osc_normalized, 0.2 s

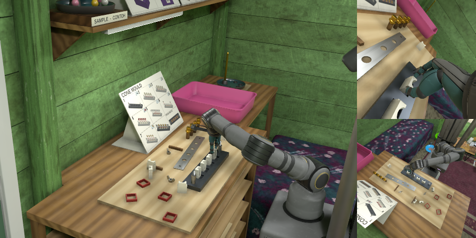R 477 -145 68, 0 1 -100, -2 -100 -1, 21, tips 12 16 104, 13 60 105, 5 37 53. Base. Camera -1 1325 854, 38 -84 -39, -90 -43 5

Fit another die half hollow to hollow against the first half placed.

[0.026, 0.043, 0.068, 0.000, -0.007, 0.021, 0.42, 0.000, -0.006, 0.000, 0.000, 0.015, 0.000, 0.000, -0.004, 0.030, 0.000, 0.000, 0.000]
